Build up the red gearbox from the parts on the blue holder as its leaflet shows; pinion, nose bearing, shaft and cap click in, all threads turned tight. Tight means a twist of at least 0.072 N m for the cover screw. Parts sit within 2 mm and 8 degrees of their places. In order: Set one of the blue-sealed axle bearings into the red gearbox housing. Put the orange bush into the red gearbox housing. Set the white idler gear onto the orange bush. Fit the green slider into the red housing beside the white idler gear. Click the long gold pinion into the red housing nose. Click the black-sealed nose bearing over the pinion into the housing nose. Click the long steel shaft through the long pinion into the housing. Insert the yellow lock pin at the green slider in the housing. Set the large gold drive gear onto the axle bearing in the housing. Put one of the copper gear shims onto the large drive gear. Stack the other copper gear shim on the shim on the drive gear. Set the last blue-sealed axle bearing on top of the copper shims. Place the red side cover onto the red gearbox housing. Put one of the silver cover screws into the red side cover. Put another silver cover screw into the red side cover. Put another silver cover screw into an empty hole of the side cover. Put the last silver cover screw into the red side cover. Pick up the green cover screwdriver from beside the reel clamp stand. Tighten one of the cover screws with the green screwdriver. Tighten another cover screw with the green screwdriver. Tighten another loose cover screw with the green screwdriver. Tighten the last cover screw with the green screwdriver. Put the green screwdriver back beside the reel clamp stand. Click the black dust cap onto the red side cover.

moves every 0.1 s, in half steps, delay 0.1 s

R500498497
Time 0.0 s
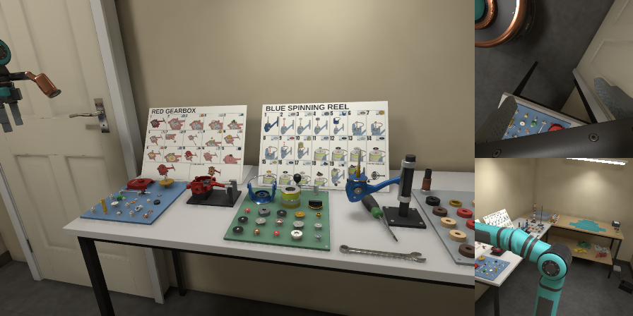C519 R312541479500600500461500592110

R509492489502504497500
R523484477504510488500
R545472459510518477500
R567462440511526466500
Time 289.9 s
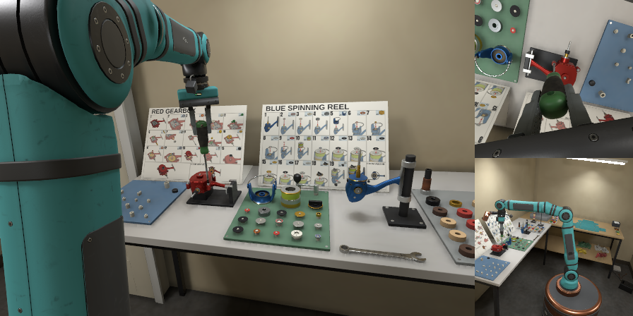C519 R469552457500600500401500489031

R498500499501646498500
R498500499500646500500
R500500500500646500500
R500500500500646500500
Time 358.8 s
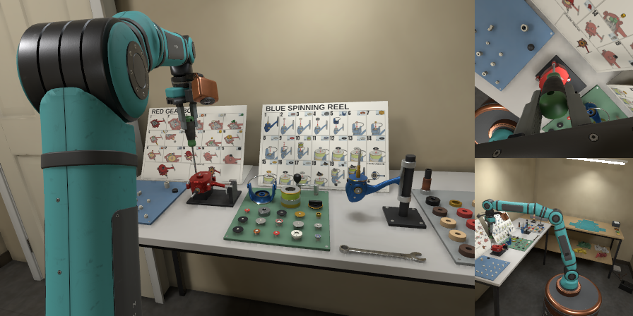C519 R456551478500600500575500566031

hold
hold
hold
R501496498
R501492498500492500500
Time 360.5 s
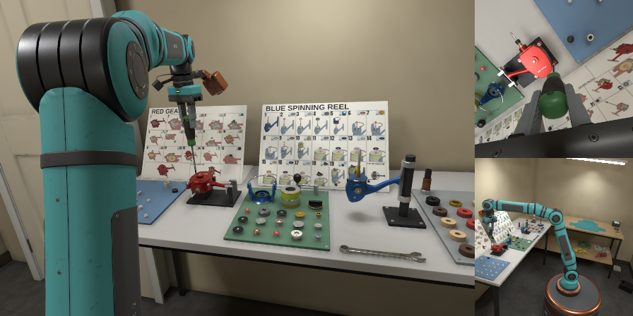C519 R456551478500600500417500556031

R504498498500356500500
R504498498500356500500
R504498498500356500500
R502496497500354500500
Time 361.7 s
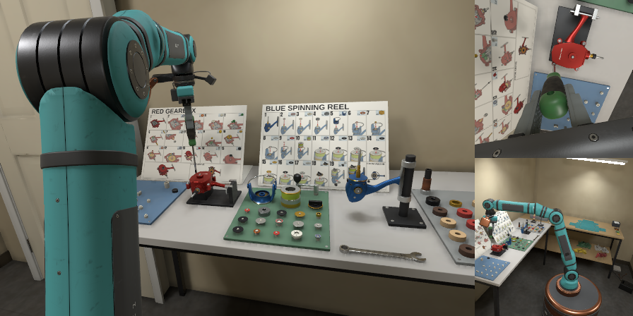C519 R457551478500600501525501403031

R500500500498392499500
R500502500
R501504498500508500500
R502502497500570500500
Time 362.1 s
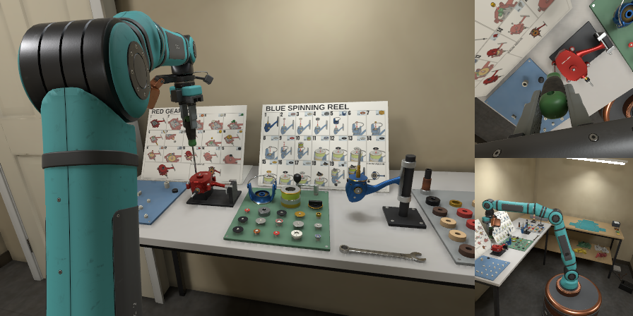C519 R456551478500600500572500431031

R502500494500614500500
R502500494500634500500
R502500494500642500500
R501500496500646500500
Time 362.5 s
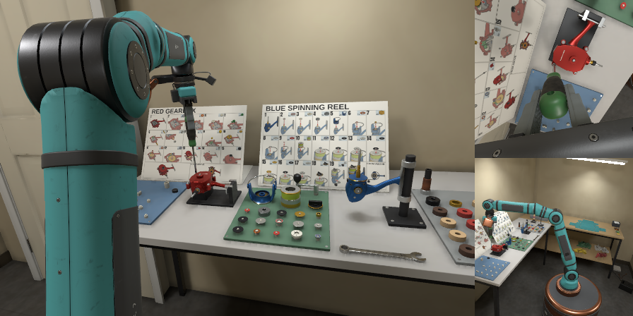C519 R456551478500600500522500402031

R501500496500646500500
R501500496500646500500
R499500494500646500500
R499500494500648500500
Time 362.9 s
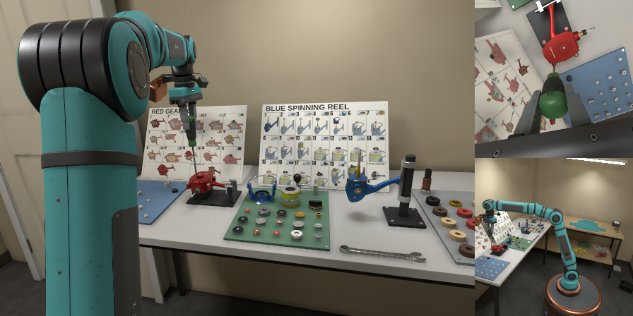C519 R456551478500600500446500416031

R498500496500648500500
R498500496500648500500
R498500496500646500500
R498500496500646500500
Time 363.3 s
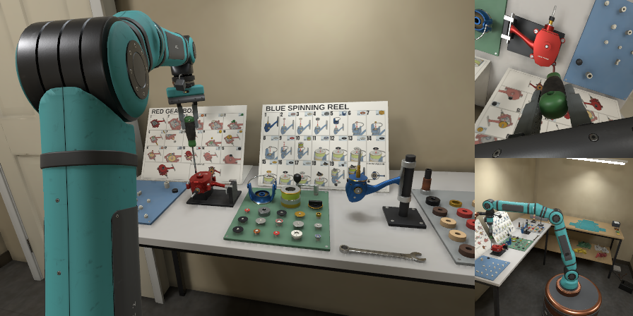C519 R456551477500600500402500482031

R498500499500646500500
R498500499500646500500
R498500499500646500500
R498500499500646500500
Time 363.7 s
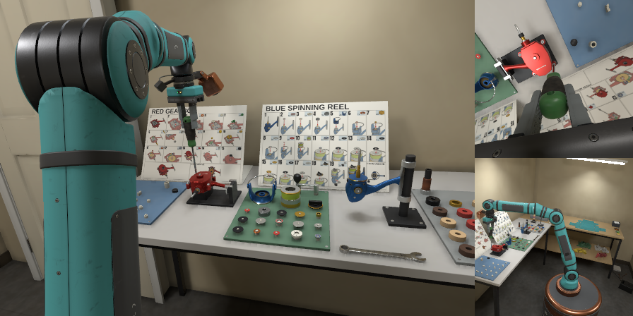C519 R456551477500600500418500558031

R500500500500648500500
R500500500500648500500
R502500501500646500500
R502500501500646500500
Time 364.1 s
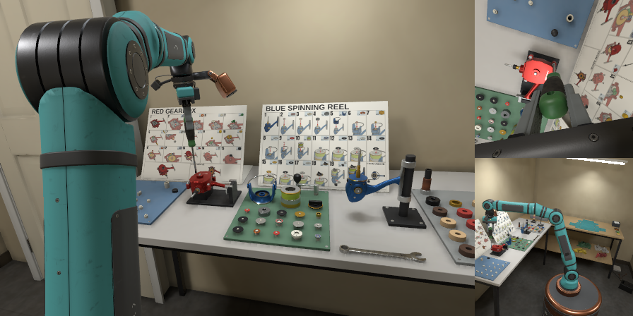C519 R456551478500600500486500599031

R502500501502646501500
R503500500502646501500
R503500500502618501500
R501500498500574500500
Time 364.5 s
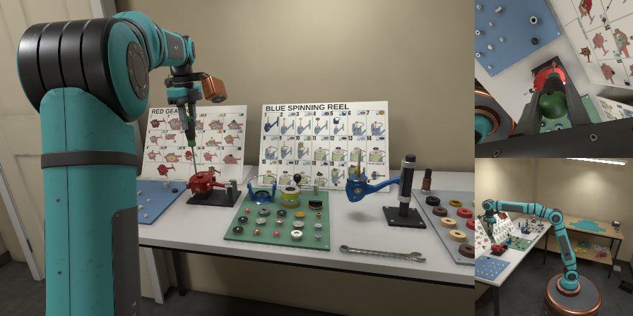C519 R456551478500600500561500579031

R501500498500536500500
hold
hold
hold
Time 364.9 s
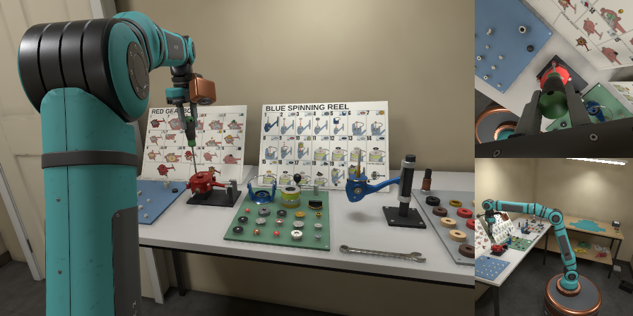C519 R456551478500600500577500563031

hold
R501496498
R501492498500492500500
R501490498500454500500
R501492496502412501500
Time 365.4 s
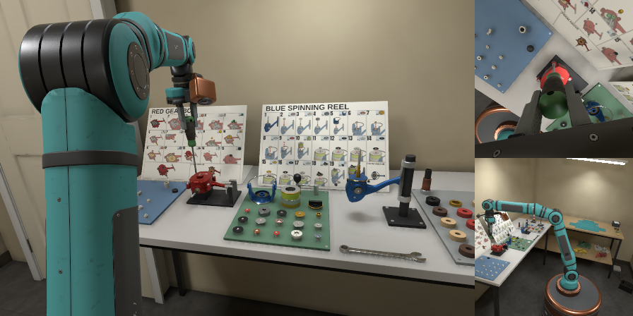C519 R456551478500600500576500565031

R501494496502378501500
R499496494502364501500
R501496496501358498500
R501496496501356498500
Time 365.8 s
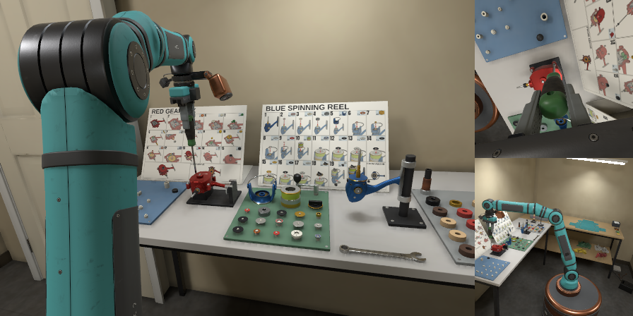C519 R456551478500600500522500597031

R501496496501354498500
R501496496500354500500
R501496496500354500500
R502496494500354500500
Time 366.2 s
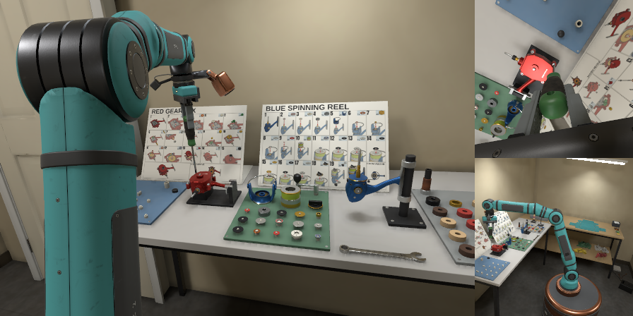C519 R456551478501600500445501584031

R504496495502354501500
R504496495502356501500
R502498497502356501500
R502498497500354500500
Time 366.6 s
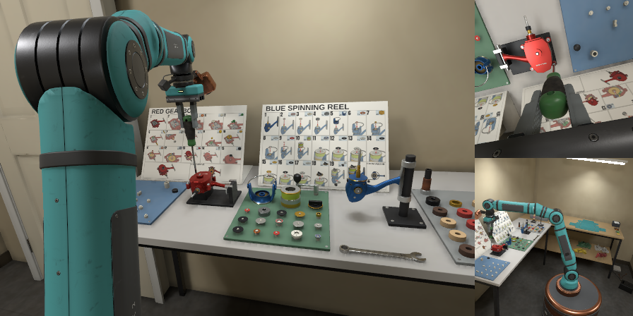C519 R456551477500600500402500519031

R504498498500354500500
R504496498500354500500
R504496498499354502500
R504496498499354502500
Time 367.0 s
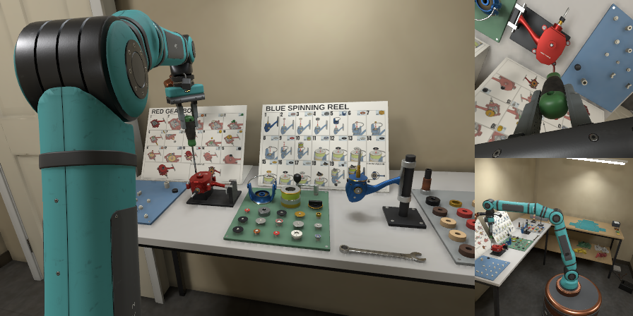C519 R456551477501600501418501442031

R503496500500354500500
R503496500500356500500
R503496500500356500500
R503498500498354499500
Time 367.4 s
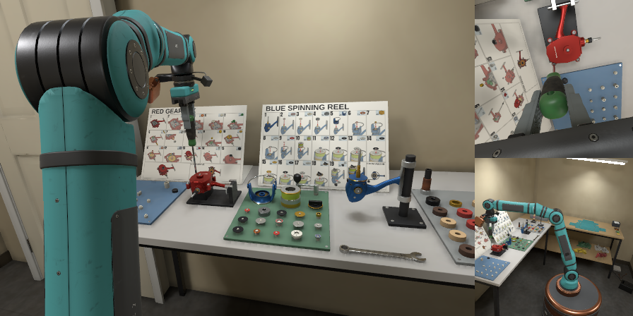C519 R456551478500600501485501401031

R503498500498354499500
R500498500498358499500
R500500500500390500500
R500502497500438500500
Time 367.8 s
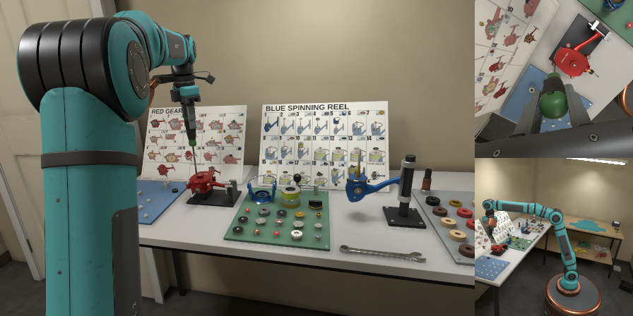C519 R457551478500600500560500420031

R501504498500506500500
R502502497500570500500
R502500497500614500500
R501500496500636500500
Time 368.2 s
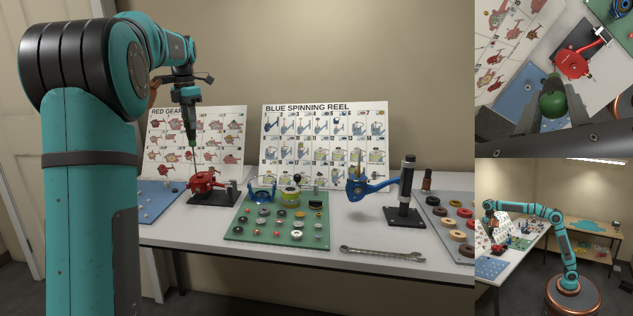C519 R456551478500600500556500417031

R501500496500642500500
R501500496500646500500
R501500496502646501500
R499500494502648501500
